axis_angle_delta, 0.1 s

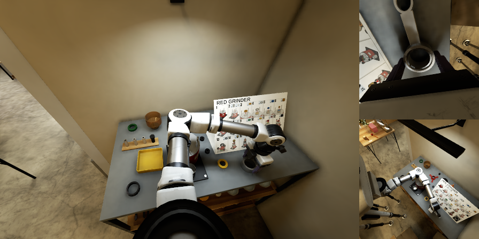R 585 -328 32, 0 1 -100, -97 -25 0, 74. Base. Head 4 44. Camera 252 5 632, 72 5 -69, 6 -100 0

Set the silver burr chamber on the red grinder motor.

position: 0.0 0.0 1.1; rotation: -0.49 0.85 0.20 0.1; gripper: 6.2
base: 0.0 0.0 0.0
